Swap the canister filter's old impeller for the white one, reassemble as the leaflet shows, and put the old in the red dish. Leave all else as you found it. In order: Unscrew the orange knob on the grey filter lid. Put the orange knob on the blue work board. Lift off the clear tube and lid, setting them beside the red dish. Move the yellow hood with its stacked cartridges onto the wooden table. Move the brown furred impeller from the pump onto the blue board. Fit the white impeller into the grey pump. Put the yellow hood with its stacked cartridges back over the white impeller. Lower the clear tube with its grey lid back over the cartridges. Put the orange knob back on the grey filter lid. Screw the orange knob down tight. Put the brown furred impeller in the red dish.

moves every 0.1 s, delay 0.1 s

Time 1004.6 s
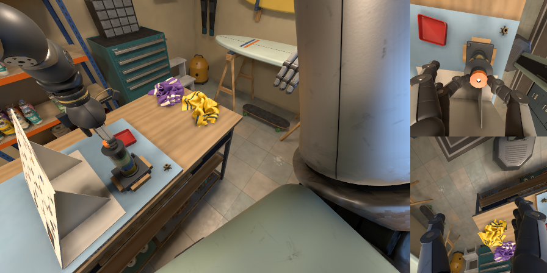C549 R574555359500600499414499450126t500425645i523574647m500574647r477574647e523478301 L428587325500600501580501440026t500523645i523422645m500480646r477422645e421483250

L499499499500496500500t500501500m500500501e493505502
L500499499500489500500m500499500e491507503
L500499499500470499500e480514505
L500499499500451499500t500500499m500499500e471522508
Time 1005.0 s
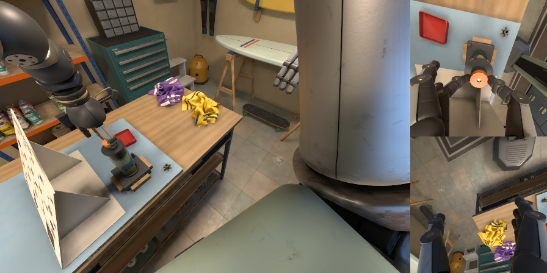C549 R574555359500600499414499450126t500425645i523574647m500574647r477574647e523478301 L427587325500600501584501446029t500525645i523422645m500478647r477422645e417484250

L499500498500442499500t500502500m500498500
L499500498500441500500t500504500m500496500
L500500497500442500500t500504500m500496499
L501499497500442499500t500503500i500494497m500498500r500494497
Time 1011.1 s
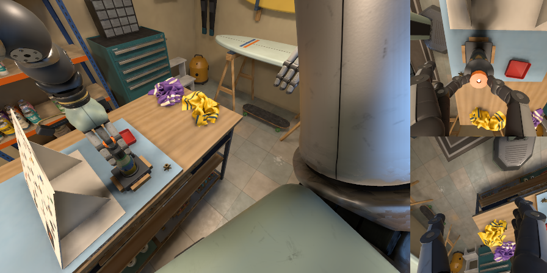C549 R574555359500600499413499450126t500425645i523574647m500574647r477574647e523478301 L428587324500600501430500571024t500522644i523417642m500480646r477422645e409490252

L500498499501524500500e496504502
L500498499500524501500
L500498499500524501500
L501498499501525500500e500500501
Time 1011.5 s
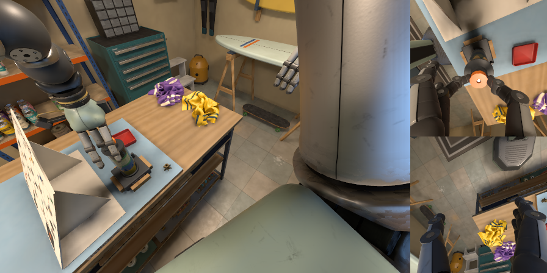C549 R574555359500600499414499450126t500425645i523574647m500574647r477574647e523478301 L428587324500600501461499592024t500522644i523422645m500480646r477423645e409490252

L500498499501524500500e496504501
L500498499500524500500
L500498499500524501500
L501498499501525501500e501499501
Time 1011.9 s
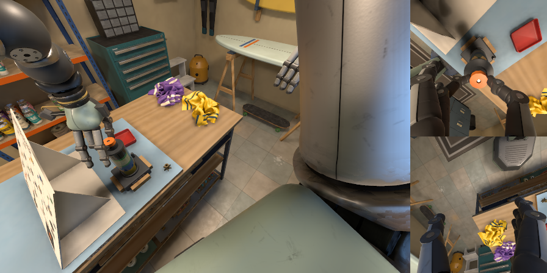C549 R574555359500600499414499450126t500425645i523574647m500574647r477574647e523478301 L427587324500600500496500600024t500522644i523422645m500480646r477423645e409490252

L501498499501525500500e496503501
L500498499501523500500
L500498498500517500500
L501498498500512500500
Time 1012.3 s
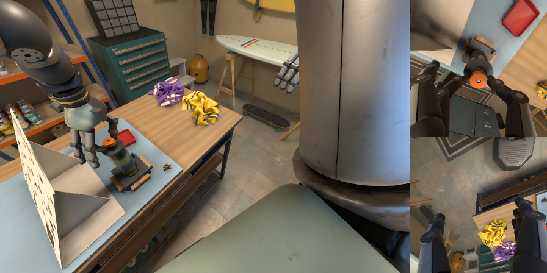C549 R574555359500600499414499450126t500425645i523574647m500574647r477574647e523478301 L427587324500600501532499595024t500522644i523422645m500480646r477423645e409490252

L500498499501509500500
L500498499501508500500
L500498499501508500500
L500499498500499500500
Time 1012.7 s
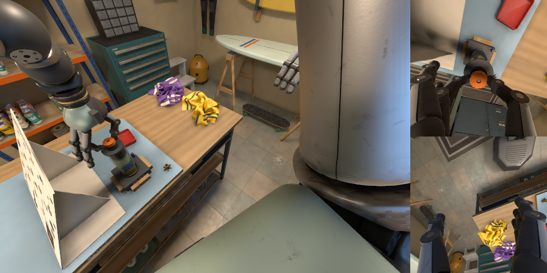C549 R574555359500600499414499450126t500425645i523574647m500574647r477574647e523478301 L427587324500600501545499590024t500522644i523422645m500480646r477423645e410490251

hold
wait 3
Lt500476489m500536481
L500499499t500490497m500515495
L500499499501499500500t500501500m500500501
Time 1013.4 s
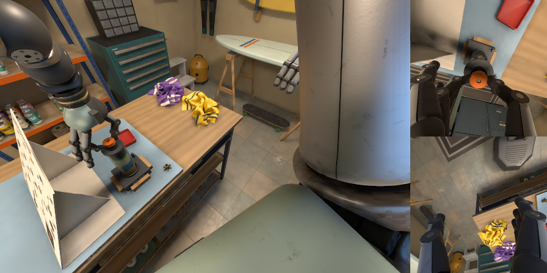C549 R574555359500600499414499450126t500425645i523574647m500574647r477574647e523478301 L427587324500600501545500589025t500522644i523422645m500480646r477423645e410490251

Lm500499500
L500499498500499500500t500501500
Lm500500499
L500495499t500502500m500499500
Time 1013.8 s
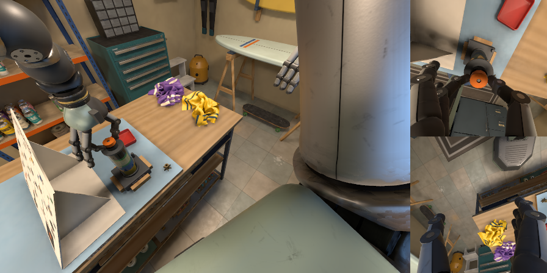C549 R574555359500600499414499450126t500425645i523574647m500574647r477574647e523478301 L427587324500600501544499590030t500525645i523422645m500478646r477423645e410490252

L500490498500501500500t500506500i500493497m500493500r500493496
L501484498500498499500t500511500i500486492m500488500r500486492
L505481499500491497500t500512500i500484491m500487500r500486492
L517485504499478495500t500512500i500487491m500489500r500487491
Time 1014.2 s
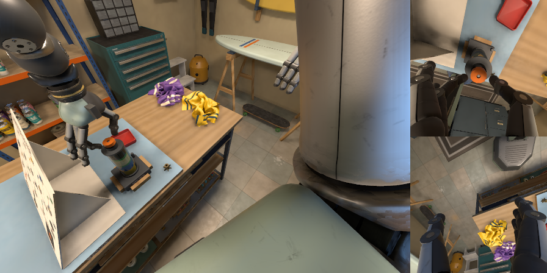C549 R574555359500600499414499450126t500425645i523574647m500574647r477574647e523478301 L428583324500600501543499590040t500529645i523416643m500472646r477417642e410488250

L530492508498465492500t500508500i500488491r500489492
L541505510499455489500i500495496r500491493
L545516509501450488500i500496497r500495496
L542527504503449487500i500496496r500496497
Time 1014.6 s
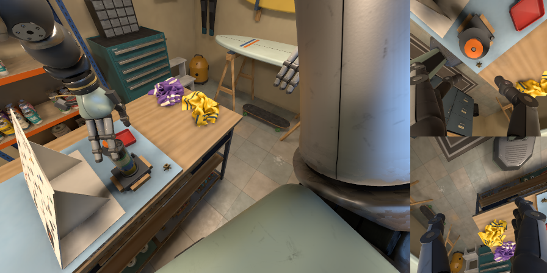C549 R574555359500600499414499450126t500425645i523574647m500574647r477574647e522478301 L442581328513599503487498599061t500540645i523402633m500461646r477401632e407493254

L537534500506449487500i500496496
L530542495509449488500
L526547492512448489500i500498498r500499499e480536508
L519547490513451491500e494528514
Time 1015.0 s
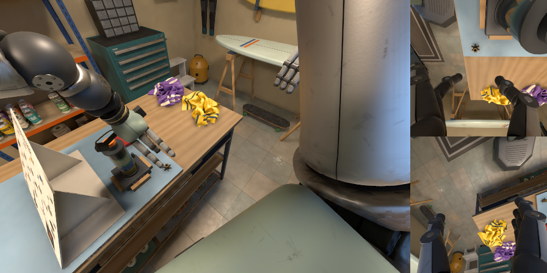C549 R574555359500600499414499450126t500425645i523574647m500574647r477574647e523478301 L457598329519595526421499562062t500541645i523402633m500461646r477398630e394510258

L514544489513456494500e510521524
L510542490512461497500i500495495e525517533
L507537491511467499500e537514537
L505529493508475500500e537511532
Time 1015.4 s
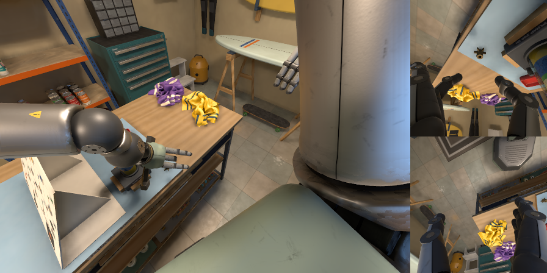C549 R574555359500600499414499450126t500425645i523574647m500574647r477574647e523478301 L462614327504588548400499509062t500541645i523403634m500461646r477398629e398519268

L503518495505485500500
L501509497503492500500
hold
L499500498
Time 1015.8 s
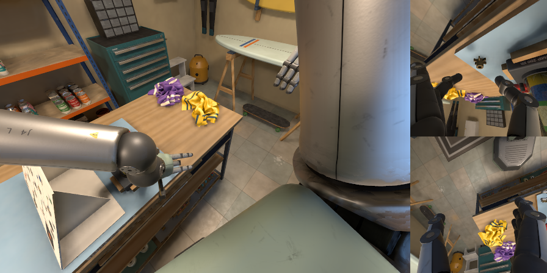C549 R574555359500600499414499450126t500425645i523574647m500574647r477574647e522478301 L463623325490583555402500482062t500541645i523402633m500461646r477398629e409523278

hold
hold
hold
L499505501500498500500t500497500m500503500
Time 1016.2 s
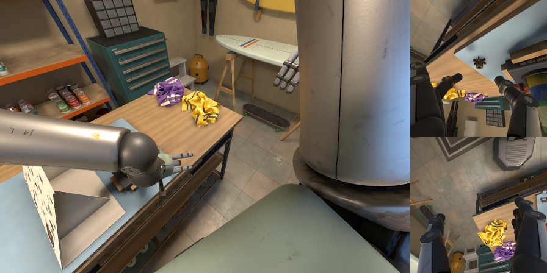C549 R574555359500600499414499450126t500425645i523574647m500574647r477574647e523478301 L463623325490583555402500482062t500541645i523402633m500461646r477398629e410523278

L499511503500495500500t500493500m500507500
L499516506500493500500t500490500m500510500
L499518508500493500500t500488500m500511500
L499517508500495500500t500488500m500512500
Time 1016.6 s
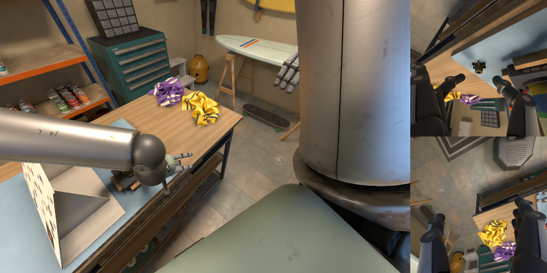C549 R574555359500600499414499450126t500425645i523574647m500574647r477574647e523478301 L463629328486583553403500475048t500534645i523402633m500468647r477398629e413526281

L499514505t500488500m500512500
L498509503500501500500t500488500m500512500
L499504501t500488500m500512500
L499501499t500498499m500504499r500500501
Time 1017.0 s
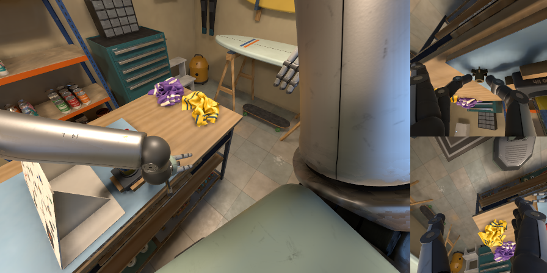C549 R574555359500600499414499450126t500425645i523574647m500574647r477574647e522478300 L462634330485584553404500473021t500521645i523402633m500482647r477398629e414531283

Lt500494498i500497498m500509497r500503503
L500499499500499500500t500492497i500501501m500513495r500506505
L500499499t500491497i500505504r500506505
Li500507506m500510496r500506505
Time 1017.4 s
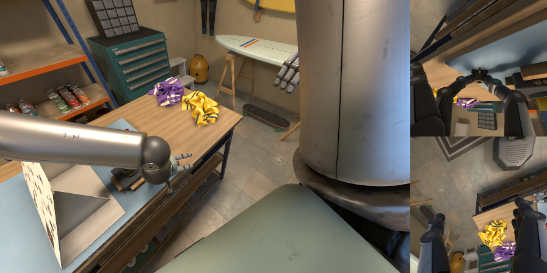C549 R574555359500600499414499450126t500425645i523574647m500574647r477574647e523478301 L462635331484584553404500472013t500517644i523402633m500487646r477401632e414532283

Li500507505m500510496r500506505
Lr500507505
Li500502501r500507505
L500498499r500507504
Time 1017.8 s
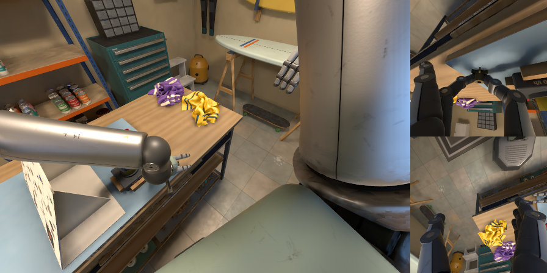C549 R574555359500600499414499450126t500425645i523574647m500574647r477574647e523478301 L462635331484584553404500472012t500517644i523412641m500487646r477408638e415532283

L500493499i500498499r500507504
L499486499
L496480504500498500500r500505503e499485495
L491477511500495500500
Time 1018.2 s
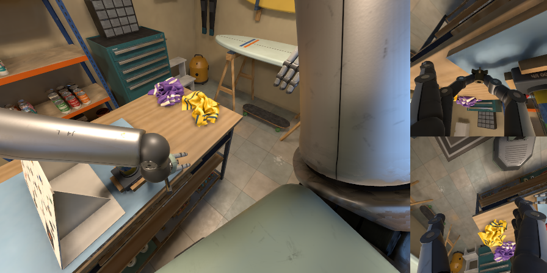C549 R574555359500600499414499450126t500425645i523574647m500574647r477574647e522478301 L462631331484584553404500472012t500517644i523413641m500487646r477416642e414530283

L482476523500492500500
L473478532500491500500
L467482538500490500500
L464485538500488500500e497498498
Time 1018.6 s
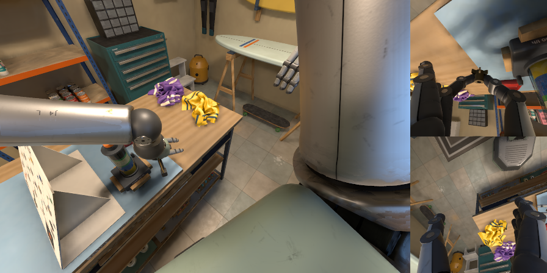C549 R574555359499600499414499450126t500425645i523574647m500574647r477574647e522478301 L454622340479584551407499462012t500517644i523412641m500487646r477418644e412525280

L462489536500487500500
L459491533501487500500
L456497527501486500500
L452501522501485500500e499508502
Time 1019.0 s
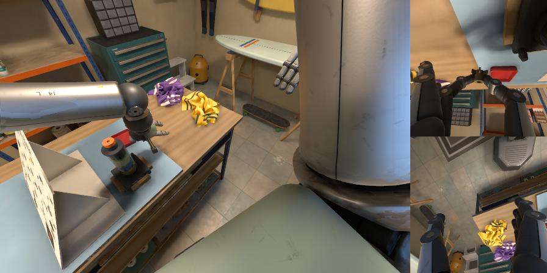C549 R574555359500600499414499450126t500425645i523574647m500574647r477574647e522478301 L435618358469584545418500443012t500517644i523412641m500487646r477419644e411525279

L449506514501486500500
L449509508501487500500
L456511501501489500500
L466510499501492500500
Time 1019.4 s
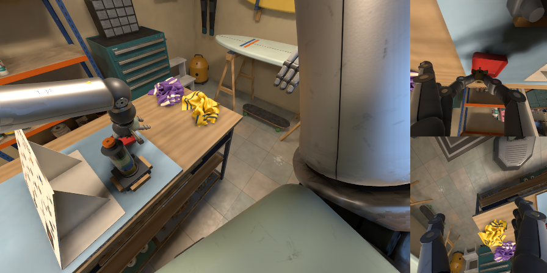C549 R574555359500600499414499450126t500425645i523574647m500574647r477574647e523478300 L413621363460584538431500427012t500517644i523412641m500487646r477419644e408529279

L478507498500495500500
L488504498
L495500499501499501500
hold
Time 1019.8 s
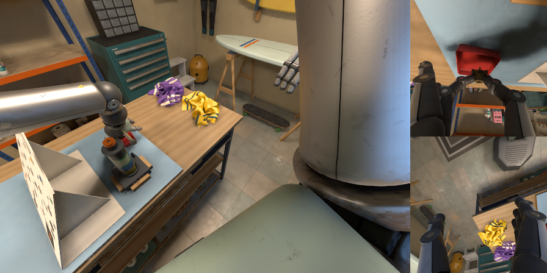C549 R574555359500600499414499450126t500425645i523574647m500574647r477574647e523478300 L405624363458584535436500423012t500517644i523412641m500487646r477419644e405533278

hold
hold
hold
L498502503
L496506507
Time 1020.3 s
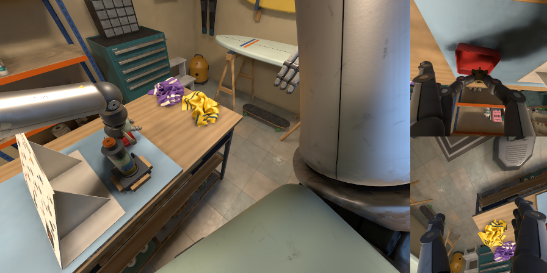C549 R574555359500600499414499450126t500425645i523574647m500574647r477574647e523478300 L405624363457583535436500423012t500517644i523412641m500487646r477419644e405533278

L496513509
L496518509
L497517505
L499512501e505507504
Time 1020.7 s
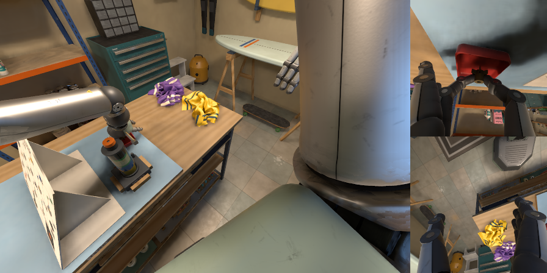C549 R574555359500600499414499450126t500425645i523574647m500574647r477574647e523478300 L403631367457583535436500423012t500517644i523412641m500487646r477419644e407538281

L500507499
L500503498
L500501498500500499500
hold
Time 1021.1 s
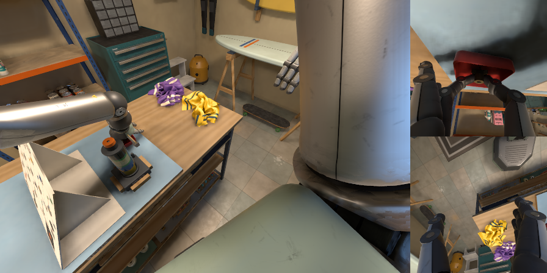C549 R574555359500600499414499450126t500425645i523574647m500574647r477574647e523478300 L403634368457583535436500423012t500517644i523412641m500487646r477419644e408539282

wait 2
Lt500494498m500508497
Lt500498499m500503499
L500499498500499500500t500501500m500499500
hold
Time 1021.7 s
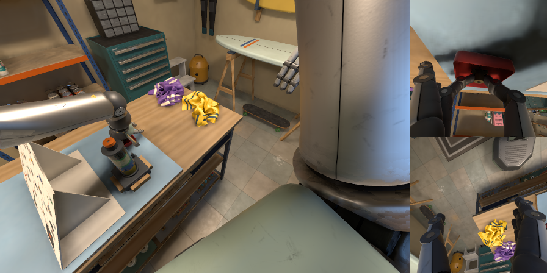C549 R574555359500600499414499450126t500425645i523574647m500574647r477574647e523478300 L403634368458584535436500423013t500517644i523412641m500487646r477419644e408540282

Lt500501500m500499500
Lt500501500
L499495499t500503500m500497500
L499488498500501500500t500504500
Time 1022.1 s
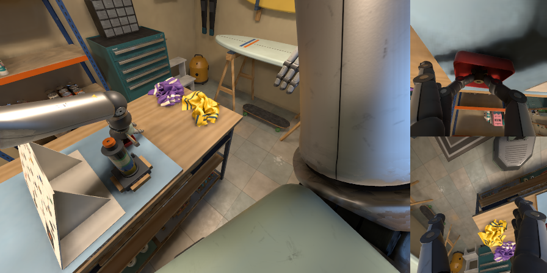C549 R574555359500600499414499450126t500425645i523574647m500574647r477574647e523478300 L403634368457584535437500422016t500519644i523412641m500485646r477419644e409540282

L501478497t500503500i500497498m500496500r500496498
L503469495i500494496m500497500r500488493
L510460489i500491493m500497500r500484490
L518456482i500494495r500487491e500471492
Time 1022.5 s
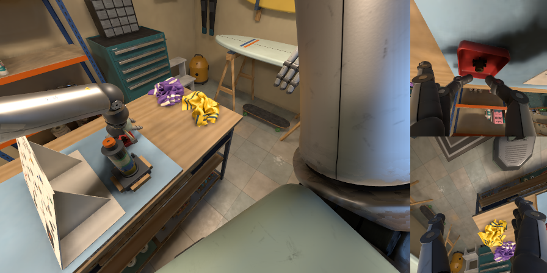C549 R574555359500600499414499450126t500425645i523574647m500574647r477574647e523478300 L404625367458584535436500423023t500522644i523410639m500481646r477414642e407535280

L523461478r500492493e503471492
L525470477i500496497r500493494e507474494
L520481482i500489491r500496497e510478496
L513488489r500495495
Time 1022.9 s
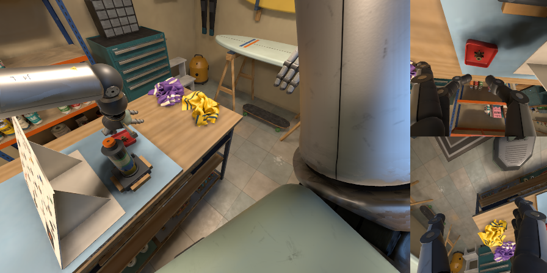C549 R574555359500600499413499450126t500425645i523574647m500574647r477574647e523478301 L413609359458583536436501423025t500522644i523407637m500480646r477403634e408522276

L506495494i500493494
Li500498498
hold
Lr500499499
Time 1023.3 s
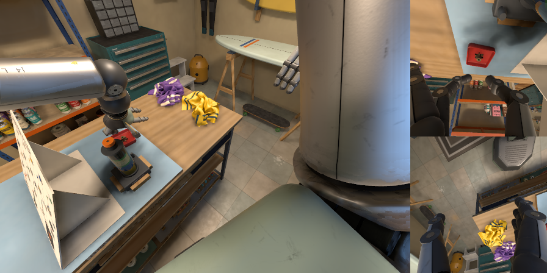C549 R574555359500600499414499450126t500425645i523574647m500574647r477574647e523478300 L416606357458584535436500423025t500522644i523398629m500479646r477399630e409518275

L500498499t500503500m500497500
L500494501t500506500m500494500
L498487504t500509500m500491500
L496477509t500511500m500489500
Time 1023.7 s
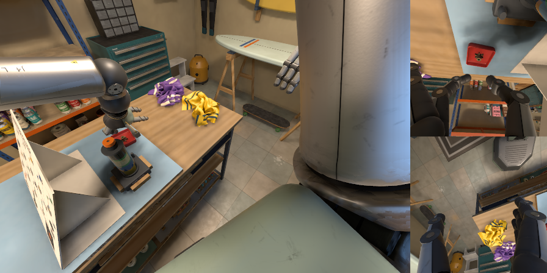C549 R574555359500600499414499450126t500425645i523574647m500574647r477574647e523478300 L416606357458584535436500423027t500523644i523398629m500478646r477398629e410518275

L495468513t500512500m500488500e513483498
L494460516t500513500m500488500e520477498
L494457517t500513500m500488500e520482499
L494459517t500513500m500488500e517489501
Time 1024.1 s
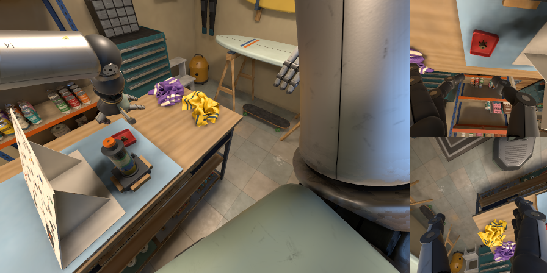C549 R574555359500600499414499450126t500425645i523574647m500574647r477574647e523478300 L414593363458584535436500423055t500536645i523398629m500464646r477398629e415511274

L494464515t500513500m500488500
L496473510t500513500m500488500
L497483506t500510500m500491500
L499491502
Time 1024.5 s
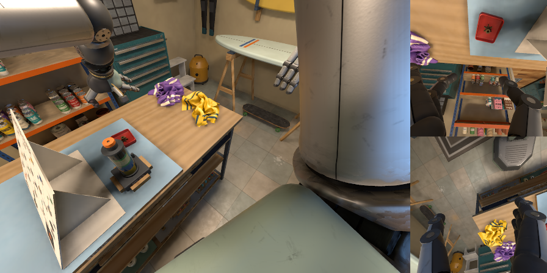C549 R574555359500600499414499450126t500425645i523574647m500574647r477574647e522478301 L412578370458584535436500423083t500551645i523398629m500450647r477398629e421507275

L499497499
hold
hold
hold
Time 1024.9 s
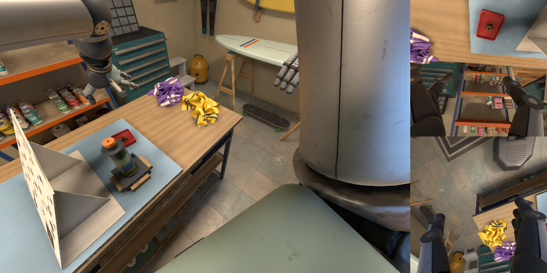C549 R574555359500600499414499450126t500425645i523574647m500574647r477574647e522478301 L412576371458584535436500423094t500556645i523398629m500445647r477398629e422507275

hold
hold
hold
hold
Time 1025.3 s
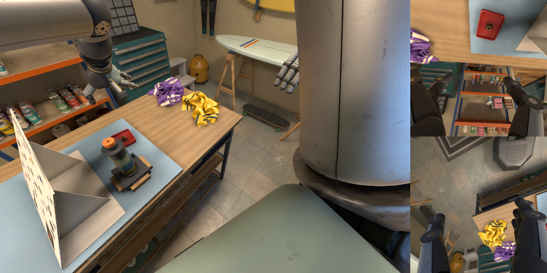C549 R574555359500600499414499450126t500425645i523574647m500574647r477574647e523478300 L412576371458584535436500423094t500557645i523398629m500445647r477398629e422507275

hold
hold
hold
hold
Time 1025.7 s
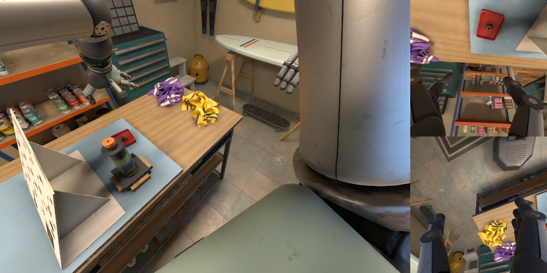C549 R574555359500600499414499450126t500425645i523574647m500574647r477574647e523478301 L412576371458584535436500423094t500557645i523398629m500445647r477398629e422507275

done
